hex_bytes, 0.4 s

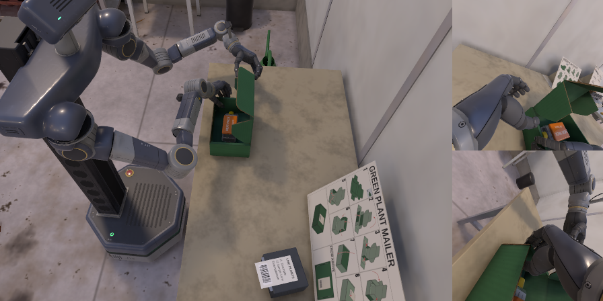R 0 1058 955, 50 87 -3, 6 1 100, 27, tips 15 26 125, 21 68 125, 4 68 126, -12 68 122, -28 70 109. L 99 964 1020, -5 34 -94, -100 0 5, 62, tips 15 -8 125, 21 -85 125, 4 -85 125, -13 -85 121, -28 -88 109. Base. Camera 1119, 1 83 55, 100 -1 0

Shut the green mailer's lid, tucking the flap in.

80D7625197E983082E5D47FF72A8008028D28017FF8D38017FF8C78018058D17FB800800800800800800579800800800800800800800800800800800800800800800800800800
